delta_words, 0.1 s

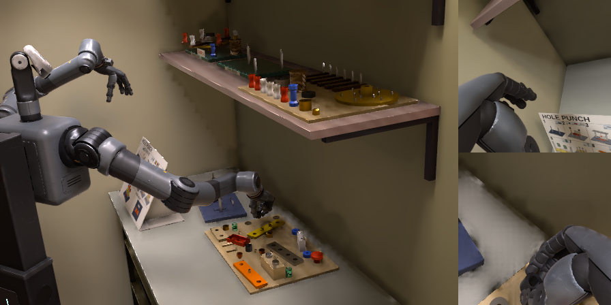R 44 907 1883, -19 96 21, 73 -1 68, 16, tips 17 31 123, 25 64 124, 6 63 125, -13 40 61. L -471 463 2106, 0 100 0, -49 0 -87, 96, tips 17 13 122, 29 -106 123, 6 -107 125, -18 -107 121. Base. Camera 1779, -2 33 94, 100 7 0

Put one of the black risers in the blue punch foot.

R left 20 up 29 away 25 tipaway 0 close 15t501511497i500496499m500494498r500500498 L right 0 B500500500
